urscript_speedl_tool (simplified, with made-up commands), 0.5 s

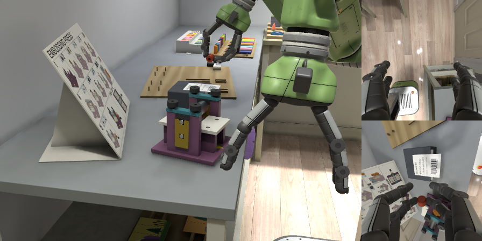R 92 246 1135, -47 88 0, 85 45 -27, 32, tips 18 -24 146, 18 24 146, -18 15 147, -18 -16 148. L 139 260 487, -13 97 -21, -96 -7 28, 126, tips 18 74 147, 18 -74 147, -18 -74 147, -18 74 147. Base. Camera 1229, 0 36 93, 100 0 0

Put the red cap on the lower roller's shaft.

right: speedl(in_tool([-0.157, 0.093, 0.029, -0.13, -0.33, 0.26]), a=5)
right: rq_move(189)
right: set_thumb([0.000, 0.000, 0.000])
right: set_index([0.000, 0.000, 0.000])
right: set_middle([0.000, 0.000, 0.000])
right: set_ring([0.000, 0.000, 0.000])
left: speedl(in_tool([0.000, 0.000, 0.000, 0.00, 0.00, 0.00]), a=5)
left: rq_move(0)
left: set_thumb([0.000, 0.000, 0.000])
left: set_index([0.000, 0.000, 0.000])
left: set_middle([0.000, 0.000, 0.000])
left: set_ring([0.000, 0.000, 0.000])
set_base([0.000, 0.000, 0.000])
